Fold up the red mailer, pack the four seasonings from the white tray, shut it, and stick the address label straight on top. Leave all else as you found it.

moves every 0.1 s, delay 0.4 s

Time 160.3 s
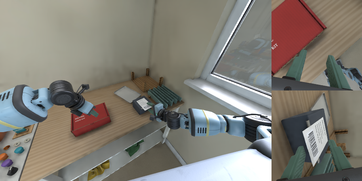C538 R523627364450537578480407532046e618580293 L443604330515594531590500457040e375558264

R500500500500500500460
hold
hold
hold
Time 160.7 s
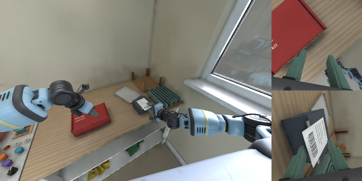C538 R523627364450537578480407531027e618580294 L443603330515594531590500457040e375558264

hold
R502498496
R505496492
R508494488
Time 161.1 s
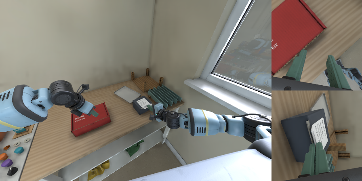C538 R523627364450537578480407532000e618580294 L443604330515594531590500457040e375558264

R508490488
R509486486
R511482483
R512480481e516483489
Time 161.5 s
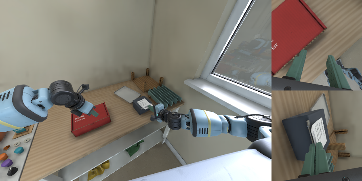C538 R525625361450537578480407532000e620578292 L443604330515594531590500457040e375558264

R512480481
R512478482
R512475481
R513468480
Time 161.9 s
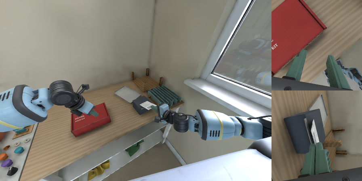C538 R530618354450537578480407532000e627573287 L443604330515594531590500457040e375558264

R513466479
R508478487
R502492496
hold
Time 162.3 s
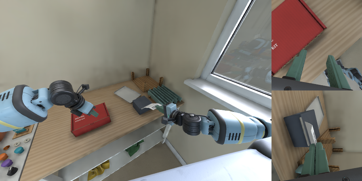C538 R536604344450537578480407532000e634565280 L443603330515594531590500457040e375558264

hold
hold
hold
hold
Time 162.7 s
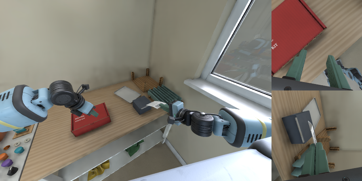C538 R537600342450538578480407532000e637562276 L443604330515594531591500457040e375558264

R500500501
hold
hold
hold
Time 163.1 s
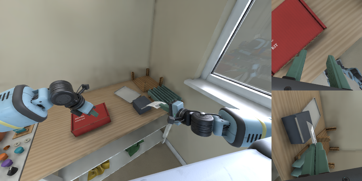C538 R537600342450537578480407532000e636562277 L443603330515594531590500457040e375558264

R476500504 L490502503497494500500
R452500509500501500500e465520547 L480504505494489500500
R442501511 L476506507493486500500
R442500511501501500500 L476505507493486500500
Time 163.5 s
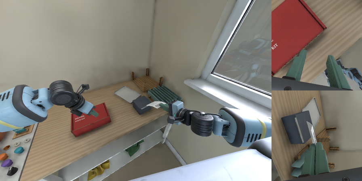C538 R537600342450537578480407531000e636562277 L443603330515594531590500457040e375558264

R444501509 L477505506493486500500
R445501507500501501500e446516535 L478504505493487500497
R444501506e444512531 L478504506494487500500
R443501505501501500500e442512525 L477505506494486500500
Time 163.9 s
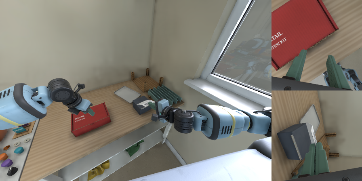C538 R515601346451537579480407531000e619571296 L433606333509597524597497475040e375558264

R443502504e442512519 L477505506493486500500
R444502502e442510514 L478504506493487499500
R444503500500501501500e443508509 L478505506493487500500
R444503498e442507505 L478505505493486500500
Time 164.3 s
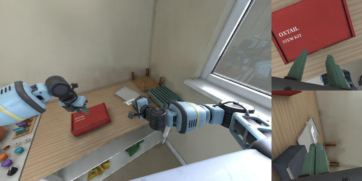C538 R490601349452536580481407531000e594578310 L423608335506599516600495496037e375558264

R444503496e443505501 L478504506494486500500
R444504494501500500500e443505497 L478505506493487500497
R444503493501501500500e443503492 L478504506493487500497
R445505491e444502487 L478504506493487500500
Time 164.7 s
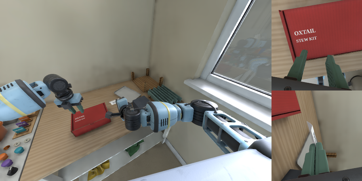C538 R465602350452535580482406531000e568581315 L414609338504600506598495518037e376558266

R445505489e445501484 L478504506494487500500
R449505489e450500482 L480504505494487500500
R469504493e469500487 L488503503496492500500
R490500498501500501500e490499495
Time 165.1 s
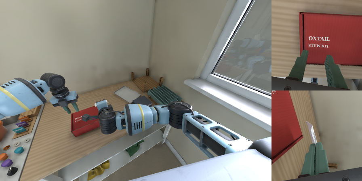C538 R441604347453535581482406530000e543583311 L404612341505600496593497538034e379558269

L500499500500500501500
hold
hold
hold
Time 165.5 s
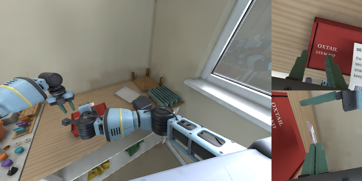C538 R427605344454534582483406530000e529583306 L398613342506599491587499548034e382558271

L499500501
R500501501 L499500501
hold
R499500500
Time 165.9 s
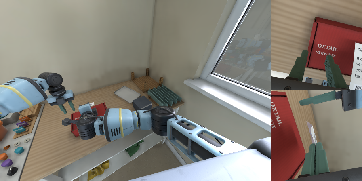C538 R427605344453534582483406530000e529583306 L398613342505599490587500548034e381558271

hold
hold
R500509500
R500519500
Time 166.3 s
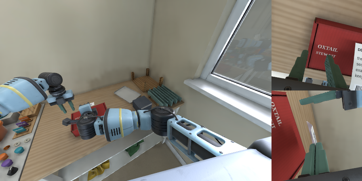C538 R426606344453534582483406530000e529583306 L398613342505599490587500548034e381558271

R499523500
R499521499
R501519498500501500500
R502517497
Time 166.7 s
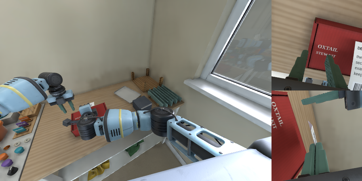C538 R426609344453534582483406530000e529585305 L398613342505599490588500548034e381558271

R503514496
R503513494 L502501502
R503513495 L516505513
R503513495 L531510524
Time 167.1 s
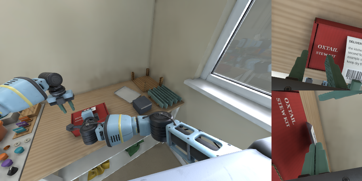C538 R426618343454534582483406530000e528589302 L398613342505599490588500548034e381558271

R504513496 L539512530
R503511496 L538514530
R501507497 L531521524
L522528517501500501500
